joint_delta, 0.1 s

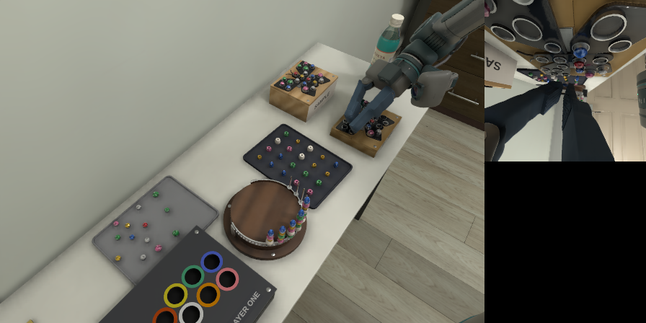R joints 68 67 75 43 86 -141, 385 -418 59, 42 75 -51, -82 56 15, 7. Torso joints 103. Base. Camera 410 145 565, 25 -58 -78, -92 -39 0

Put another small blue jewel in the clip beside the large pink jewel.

R500507497500496497501 B500500500
